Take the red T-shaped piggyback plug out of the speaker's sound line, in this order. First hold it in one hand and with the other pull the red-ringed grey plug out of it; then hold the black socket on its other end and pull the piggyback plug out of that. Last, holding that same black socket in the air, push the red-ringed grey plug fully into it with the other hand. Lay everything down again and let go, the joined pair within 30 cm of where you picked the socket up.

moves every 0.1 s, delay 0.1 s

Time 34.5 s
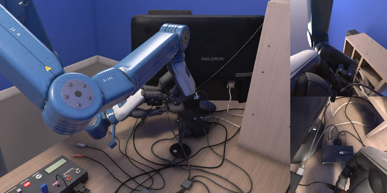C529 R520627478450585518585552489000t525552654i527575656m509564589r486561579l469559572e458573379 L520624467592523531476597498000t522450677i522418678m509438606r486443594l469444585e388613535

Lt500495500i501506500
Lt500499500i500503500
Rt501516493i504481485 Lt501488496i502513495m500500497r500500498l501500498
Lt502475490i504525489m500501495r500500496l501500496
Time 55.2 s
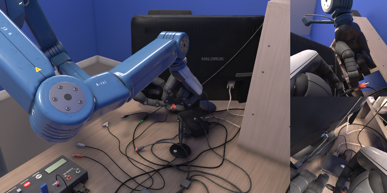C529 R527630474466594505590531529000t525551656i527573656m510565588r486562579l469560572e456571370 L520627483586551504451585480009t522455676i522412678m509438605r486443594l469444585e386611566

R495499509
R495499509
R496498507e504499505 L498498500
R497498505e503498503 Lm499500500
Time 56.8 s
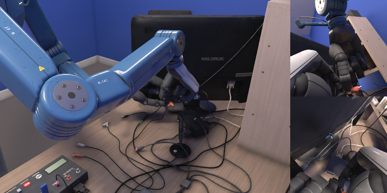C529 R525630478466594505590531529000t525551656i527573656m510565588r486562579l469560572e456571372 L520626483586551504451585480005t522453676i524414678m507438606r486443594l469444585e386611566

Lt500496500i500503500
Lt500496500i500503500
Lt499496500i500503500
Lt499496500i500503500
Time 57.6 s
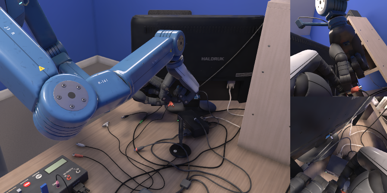C529 R525630478466594505590531529000t525551656i527573656m510565588r486562579l469560572e456571372 L520626483586551504451585480000t521447677i525421678m507438605r486443594l470444584e386611566

Lt504465485i505530485r500500496
L500499500i504530486m501500495r500500496l501499496
L500500500t504468486m501500496r500500496l501499496
Li506530486m501500496r500500496
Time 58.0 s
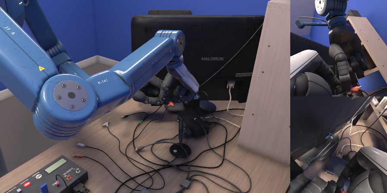C529 R525630478466594505590531529000t525551655i527574656m510565588r486562579l469560572e456571372 L520627483586551504451585480000t520445676i523421677m509437599r486443588l470443579e386611566

L500500500m500500496r500499496l500499497
Lm500500496r500499496l500499497
Lm500500496r500499496l500499497
Lm500500496r499499497l500499497
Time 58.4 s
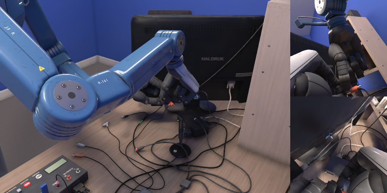C529 R525630478466594505590531529000t525552655i526575657m510565588r486562579l469560572e456571372 L521627482586551504451585480000t520444676i523421677m509437594r486442583l470442575e386611565

Rt503512493i501493497 Lm500500496r499498498
hold
Rt503513492i501492496 Lm500499498r500498498l500499499
Rt503515491i502490495
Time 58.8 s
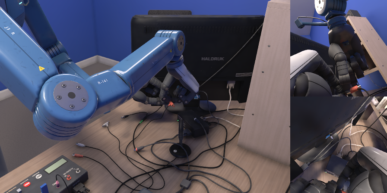C529 R525630478466594505590531529000t525552655i526575657m510565588r486562579l469560572e456571372 L521627482586551504451585480000t520444676i523421677m509437590r486441580l469441573e386611565

Rt504518489i503488494m500499501
R499498500t504520488i503486493
R499498499t504521487i502484491
R499498499t503522486i501482490
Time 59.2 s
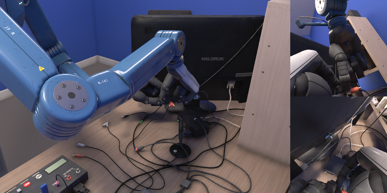C529 R525630478466594505590532529000t524552655i526574657m510564589r486562579l469560572e456571372 L521627482586551504451585480000t520444676i523421677m509436589r486440580l469440572e386611565

R501499497i504483491
R501499496 L499500502
R501498495
R502498494
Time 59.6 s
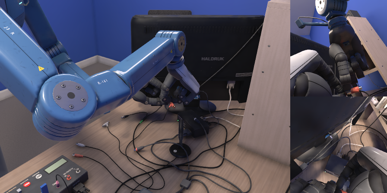C529 R525630477465594505590532529000t524552656i527574657m510564589r486562579l469560572e456571372 L521627482586551504451585480000t521444676i523421677m509436589r486440580l469440572e386611565

R503498493
R504499491
R504498491 Lt502472489i505526488r499499499
R502498493 Lt503479492i504519492r499499500
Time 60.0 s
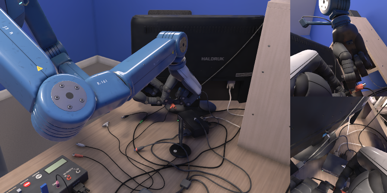C529 R527630474466594505590532529000t525552656i526574657m510564589r486562579l469560572e456570370 L520627482586551504451585480000t521440674i524426676m509436589r486440579l469440572e386611565

R502498494 Lt500507503i499493503m499502516r500503514l501504512
R501498496 Lt500507502i498497502
Rt504521486i503486492m500500499 Li497498501m500501512
R499499500t504515491i502490494m500501498r499500499 Lt500493498i500505498m500500501r500500501l501500501
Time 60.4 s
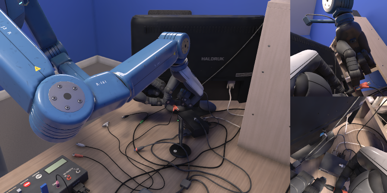C529 R528630472466594505590531529000t524553655i526574657m510564589r486562579l469560572e456569369 L521627483586551504451585480000t521445676i523422678m509438605r486443593l469445584e386611565

Rt503511493i501494496r499501498l500500499 Lt500499500i500501500m500500501r500500501l501500501
Rt503507495i501496498m499500500r500500499l501500500 Lt500496501i500503501
Rt502503498i501498499m500499503r500499502l501499502 Lt501491497i501508497m500500499r500500499l500500499
Rm500498506r500498505l502498504 Lt502476491i504524490m500500496r500500496l500500496
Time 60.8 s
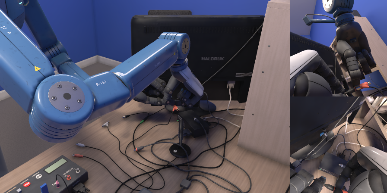C529 R528630472466594505590531529000t525553654i527575658m509564589r486561579l469559572e456570369 L521627483586551504451585480000t521443677i523424679m509438605r486443593l470445584e386611565

Ri500497498m500499507r500498506l501498505 Lt504464484i507535483m500500495r500500496l501500496
Lm500500495r500500496l501499496
Rm500500503r500499503l501499503 Lm500500495r500500496l501499496
Lm500500496r500499496
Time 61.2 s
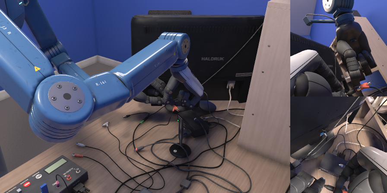C529 R528630472466594505590531529000t525553654i526575658m509563595r486559585l469557577e456570369 L521627482586551504451585480000t521440676i524426678m509438598r486443587l470444579e386611565

Lt504469486i506531485l500500498
Rm500500502r500500501 Lt503482492i504519491m500500501r500500501l501500501
Lt501503499i500498499m500500507r500502504l500501505
Rt500502499i501495497 Lt500514501i497486501m500500509r500503505l500501505
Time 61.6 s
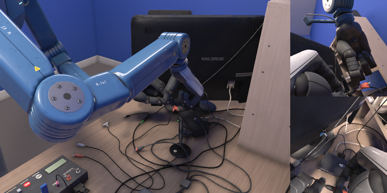C529 R528630472466594505590531529000t525553654i526575658m509562597r486559586l470557578e456570369 L521627482586551504451585480000t521441675i525425678m509438599r486443588l470444579e386611565

Lt500516501i497486500r500500503l500501505
Lt500514501r500500502
Lt500504500i499497500r500499502
Lr500499502
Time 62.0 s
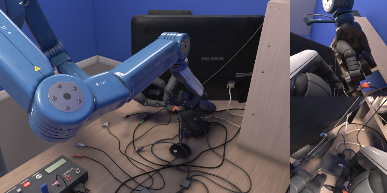C529 R528630472466594505590531529000t525553654i526575658m509562598r486559587l470557578e456570369 L521627482586551504451585480010t521456676i522412678m509438606r486444592l470445584e386611565

Lt500498500
Lr499499502
hold
L497497501r500500501
Rt500501500i501495496 L494496501
L490494500
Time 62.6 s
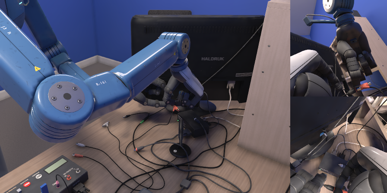C529 R528630472466594505590531529000t525553654i526575658m509562598r486559587l470557578e456570369 L520626483586551504451585480008t521455676i522412678m509438606r486443594l470445584e385611566

L487492500500500499500i501500500
Rt500503500i501494496 L485491500500500498500m499500500
Ri501493496m500500499r500500499 L483490500500501497500
L483490499499501495500
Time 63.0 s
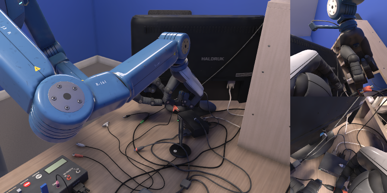C529 R528630472466594505590531529000t525553654i526575658m509562597r486559586l470557578e456570369 L514623482587549504452586480008t521455676i523412678m508438606r486443594l470445584e381611568

Rt501504499i502491494m500500497r500500498l500501498 L485491499499501495500
Rt501505499r500501497 L488494498500501496500
Ri502490493m500501497l500501498 L493496499500501497500
L496498500
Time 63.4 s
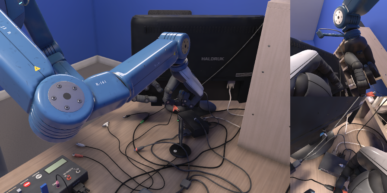C529 R528630472466594505590531529000t525553654i526575658m510563594r486560584l469558576e456570369 L509620481590544502457588480008t521455676i523412678m508438606r486443594l470445584e379612569

Rt501506498i503489492m500501497r500501498l501501498
hold
Ri502488491m500500497r499501497l500501498
Rt500503500i500491493m500500499
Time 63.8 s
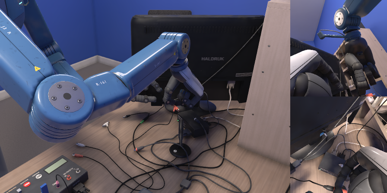C529 R528630472466594505590531529000t525554653i527575658m510564591r486561581l469559574e456570369 L509620481590544502457588480008t521455676i523412678m508438606r486443594l470445584e379612569

Rt500501501i500494496m499499501r500499501l501500501
Rm499499504r500498503l501499503
Rm500499505r500498504l501498504 Lm499500500
Rm500500505r500499503
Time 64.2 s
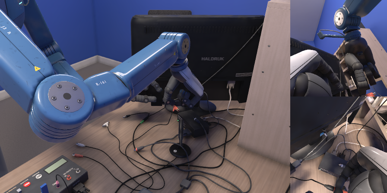C529 R528630472466594505590531529000t524554654i526575658m509562594r486559584l469558576e456570369 L509620481590544502457588480008t521455676i523412678m508438606r486443594l470445584e379612569

Rr500500502l501499502 Lt500505502i500493502
Lt499522504i499474504m499500500
Lt500538503i499456501
Lt500550497i501455497
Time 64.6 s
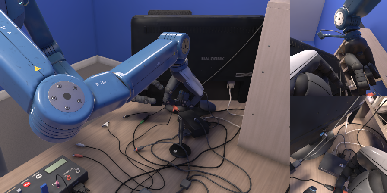C529 R528630472466594505590531529000t524554654i526575658m509562597r486559586l470557578e456570369 L509620481590544502457588480044t521477680i523385682m507438606r486443594l470445584e379612569

Lt501538495i501467494
hold
Lt500507498m501500500
Li499498499
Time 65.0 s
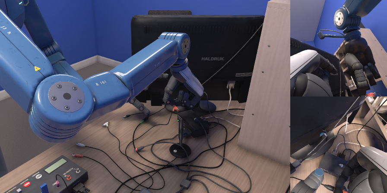C529 R528630472466594505590531529000t524554654i526575658m509562597r486559586l470557578e456570369 L509620481590544502457588480098t521515675i524352676m507438606r486443594l470445584e379612569

Li499499500
Lm501500500
hold
Lt500494502i499502501m501500500
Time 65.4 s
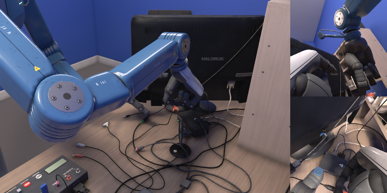C529 R528630472466594505590531529000t524554654i526575658m509562597r486559586l470557578e456570369 L509620481590544502457588480099t521515675i523351676m508438606r486443594l470445584e379612569

Lt500490501i499505501
Lt500488501i499508502
Lt500489500i499507501
Lt500490500i500505499
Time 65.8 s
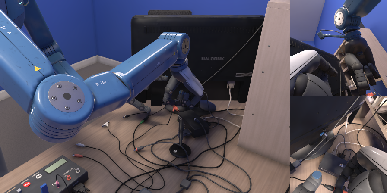C529 R528630472466594505590531529000t524554654i526575658m509562597r486559586l470557578e456570369 L509620481590544502457588480079t521502677i522365680m509438606r486443594l470445584e379612569

Lt500490500i500504498
Lt500490500
Lt500489500i500504499
Lt500490500i500507500
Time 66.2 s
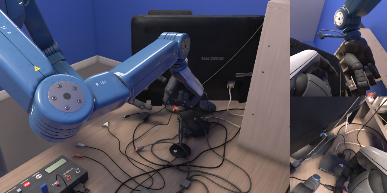C529 R528630472466594505590531529000t524554654i526575658m509562597r486559586l470557578e456570369 L509620481590544502457588480063t521489677i522370678m509438606r486443594l470445584e379612569

Lt500491499i500509500
Lt500492495i500510500
Lt500491488i500510500
Lt501491483i500510494
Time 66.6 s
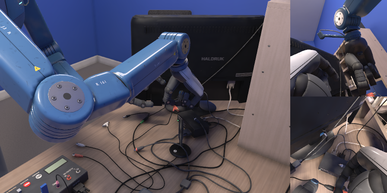C529 R528630472466594505590531529000t524554654i526575658m509562597r486559586l470557578e456570369 L509620481590544502457588480044t522476671i522383678m509438606r486443594l470445584e379612569

Lt500497491i500511488
L500499501t501497492i501509483
Lt501495494i501508485
Lt502491494i502508491
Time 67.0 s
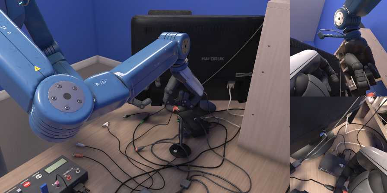C529 R528630472466594505590531529000t524554654i526575658m509562597r486559586l470557578e456570369 L509620481590544502457588480029t523469657i523398660m509438606r486443594l470445584e379612569

Lt501490498i501509497
Li501510499
Lt500496500i500505500
Lt501498500i501505500
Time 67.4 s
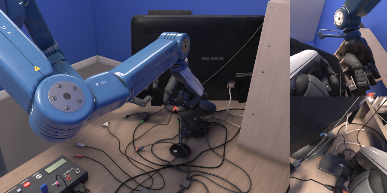C529 R528630472466594505590531529000t524554654i526575658m509562597r486559586l470557578e456570369 L509620481590544502457588480014t524459655i524408657m509438606r486443594l470445584e379612569

Li501504500
Lt500499500
Lt500497500i500502500
Lt500500499i500501499
Lt500496498i500506498m500500497r500499497l500499498
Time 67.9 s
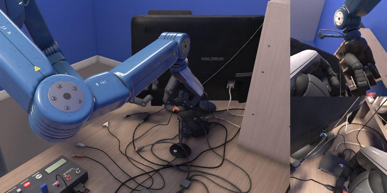C529 R528630472466594505590531529000t524554654i526575658m509562597r486559586l470557578e456570369 L509620481590544502457588480010t525456655i525412657m509438606r486443594l470445584e379612569

Lt500499500i500501500m501500500r499500500l500500501
Lt500497499i500502499m500500499r499500500l501500500
Lt500500501i500498501m500500502r500500501l501500501
L500499501
hold
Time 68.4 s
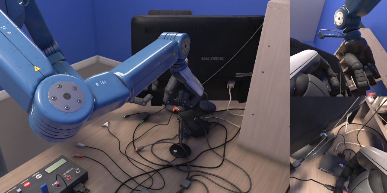C529 R528630472466594505590531529000t524554654i526575658m509562597r486559586l470557578e456570369 L509620481590544502457588480007t525454655i525413656m509438605r486443594l470445584e379612569

L500500500
L500500500
hold
L500499501
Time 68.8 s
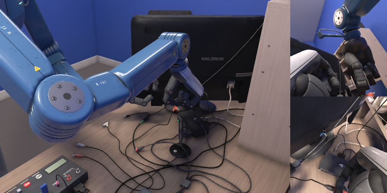C529 R528630472466594505590531529000t524554654i526575658m509562597r486559586l470557578e456570369 L510620481590544502457588480007t525454655i525413657m509438605r486443594l470445584e380612569

L500500501
L500500500
L500500500
hold
L500499501e506499501
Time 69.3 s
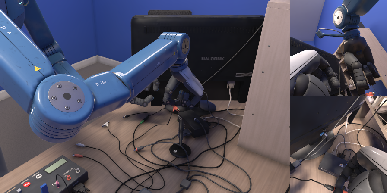C529 R528630472466594505590531529000t524554654i526575658m509562597r486559586l470557578e456570369 L511621481590544502457588480007t525454655i525413657m509438605r486443594l470445584e380612569

L500499501
L500500501
L500500500
L500499500
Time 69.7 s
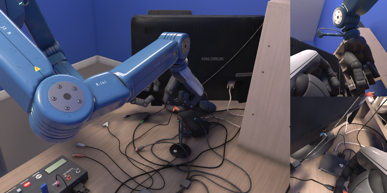C529 R528630472466594505590531529000t524554654i526575658m509562597r486559586l470557578e456570369 L511621481590544502457588480007t525454655i525413657m509438605r486443594l470445584e381611569

L500499500
L500500501
L500500501
L500499501
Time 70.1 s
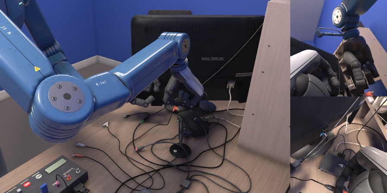C529 R528630472466594505590531529000t524554654i526575658m509562597r486559586l470557578e456570369 L511622481590544502457588480007t525454655i525413657m509438605r486443594l470445584e381611569

L500499500
L501500500
hold
hold
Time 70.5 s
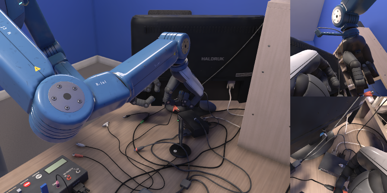C529 R528630472466594505590531529000t524554654i526575658m509562597r486559586l470557578e456570369 L512622480590544502457588480007t525454655i525413657m509438605r486443594l470445584e382611568

L500499501
L501500500
L501501500
L502501500
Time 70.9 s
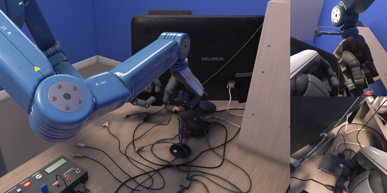C529 R528630472466594505590531529000t524554654i526575658m509562597r486559586l470557578e456570369 L513622480590544502457588480007t525454655i525413657m509438605r486443594l470445584e382611568

L503501500
L504502500
L504503500
L505503500
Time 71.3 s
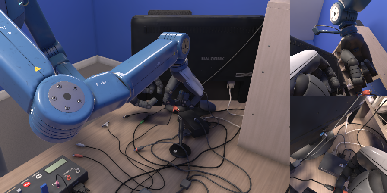C529 R528630472466594505590531529000t524554654i526575658m509562597r486559586l470557578e456570369 L515624480590544502458588480007t525454655i525413657m509438605r486443594l470445584e383611567

L505503499
L505503499
L505503500
L505502500
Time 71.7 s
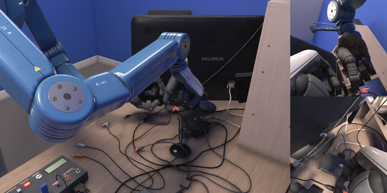C529 R528630472466594505590531529000t524554654i526575658m509562597r486559586l470557578e456570369 L517626480590544502458588480007t525454655i525413657m509438605r486443594l470445584e385611565

L505502499
L504502499
L504502500
L502501500
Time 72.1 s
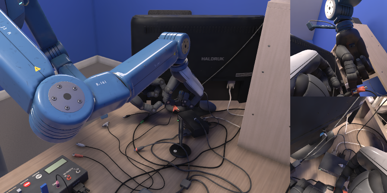C529 R528630472466594505590531529000t524554654i526575658m509562597r486559586l470557578e456570369 L520627479590544502458588480007t525454655i525413657m509438605r486443594l470445584e387611564

L501500500
hold
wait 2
L501500501
L503501500
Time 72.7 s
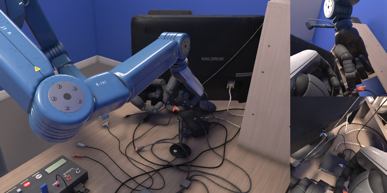C529 R528630472466594505590531529000t524554654i526575658m509562597r486559586l470557578e456570369 L520627479590544502457588480007t525454655i525413657m509438605r486443594l470445584e387611564

L507502499
L509503498
L511503499
L511503499
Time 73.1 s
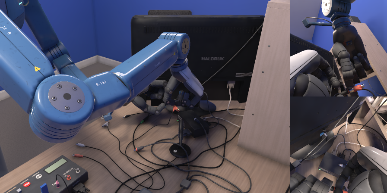C529 R528630472466594505590531529000t524554654i526575658m509562597r486559586l470557578e456570369 L524629478590544502458588480007t525454655i525413657m509438605r486443594l470445584e390611561

L509502500
L507503500
L504502501
L502500501
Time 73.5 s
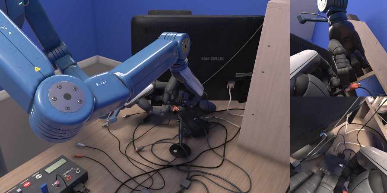C529 R528630472466594505590531529000t524554654i526575658m509562597r486559586l470557578e456570369 L528630478590543502458588480007t525454655i525413657m509438605r486443594l470445584e393610560

L500500501
hold
hold
hold
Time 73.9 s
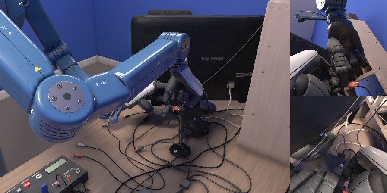C529 R528630472466594505590531529000t524554654i526575658m509562597r486559586l470557578e456570369 L529631478590544502458588480007t525454655i525413657m509438605r486443594l470445584e393610560

Lt500496500i500504500
Lt500495500i500505500
Li500505500
Lt500497500i501505500
Lt500497500i501505500
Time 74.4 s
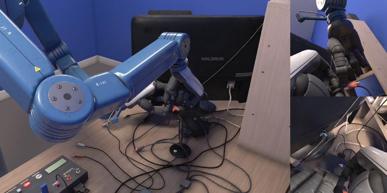C529 R528630472466594505590531529000t524554654i526575658m509562597r486559586l470557578e456570369 L529631478590544502457588480000t525449655i526418657m509438605r486443594l470445584e393610560

Lt500497500i501505500
Lt500496500i500500499
Lt501494497i501507496m500500498r500500498l500500499
Lt501487492i502514491m500501495r500500496l500500496
Lt502482489i504520488r500500496l501500496
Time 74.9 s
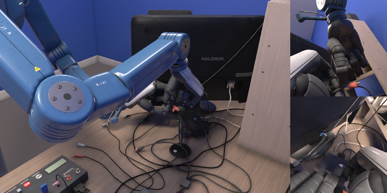C529 R528630472466594505590531529000t524554654i526575658m509562597r486559586l470557578e456570369 L529631478590544502457588480000t525446655i526420657m509438604r486443593l470445584e393610560

L499498500m500500495r500500496l501499496
Rm500500501r500499501l500500501 Lt502482491i504519489m500500495r500500496l501499496
Rm500500502 Lm500500496r500499496
Rr500500502l501500501 Lm500500496r500499496l500499497
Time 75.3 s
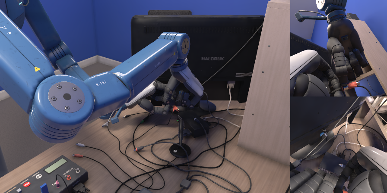C529 R528630472466594505590531529000t524554654i526575658m509562597r486558587l469557578e456570369 L529631478590544502457588480000t525445653i526422656m509439597r486443587l470444578e393610560

Rm500500502l501500501 Lm500500496r500499496l500499497
Rr500500501l501500501 Lm500500496r499499496l500499497
Rm500500502 Lm500499496r499499497l500499497
Rr500500501
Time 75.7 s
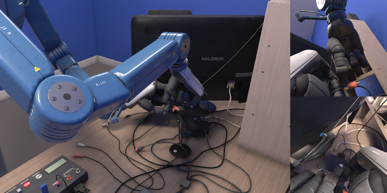C529 R528630472466594505590531529000t524554654i526575658m509562599r486558588l470556580e456570369 L529631478590544502458588480000t525445654i526422656m510439592r486442582l469442574e393610560

Rl500500501 Lm500498498r500498498l500499499
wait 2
Ri501497498
Rt500501500i500501500
Rt500499500
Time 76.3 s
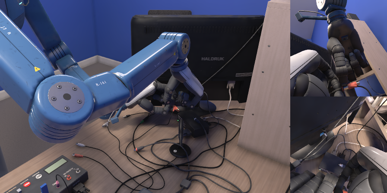C529 R528630472466594505590531529000t524554654i526575658m509562600r486558589l469556581e456570369 L529631478590544502458588480000t525445654i526422656m510437590r486440580l469441572e393610560

hold
Rt500498500i500502500
Rt500497500i499503500
Rt500494500i499507500
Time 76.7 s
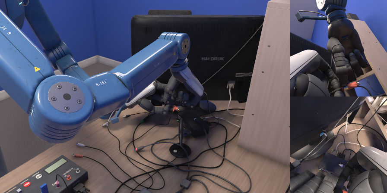C529 R528630472466594505590531529000t524552654i527576658m509562600r486558589l469556581e456570369 L529631478590544502458588480000t525445654i526422656m510437590r486440580l469441572e393610560

Rt500492500i498515499m500500502r500499502l500499502
Rt500493501i498516499m500500503r500500503l500500502
Rt500497501i497515500m499500503r500500503l501500502
Ri498511500m499500503r500500502l501500502 L497499500
